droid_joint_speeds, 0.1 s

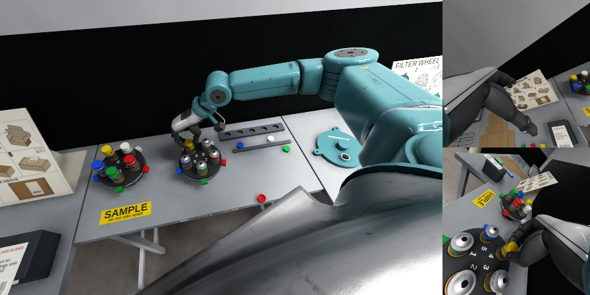R joints 79 47 -92 104 79 -42 -4, 469 -128 130, 1 0 -100, 49 87 1, 18, tips 15 27 124, 25 60 125, 5 61 125. L joints 108 58 -49 97 80 -112 33, 446 351 528, 0 0 -100, -100 0 0, 96, tips 15 12 123, 21 -106 124, 4 -106 125. Torso joints 392. Base. Head -31 54. Camera 104 -38 589, 51 -31 -81, -52 -85 0

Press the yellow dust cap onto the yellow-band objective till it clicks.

[0.00, 0.00, 0.00, 0.00, 0.01, 0.00, -0.01, 0.97, -0.006, -0.066, 0.046, 0.011, 0.035, 0.013, 0.000, 0.039, 0.019, -0.01, 0.00, 0.00, 0.00, 0.00, 0.00, 0.00, 0.00, 0.000, 0.000, 0.000, 0.000, 0.000, 0.000, 0.000, 0.000, 0.000, 0.002, 0.000, 0.000, 0.00, 0.00, 0.00]
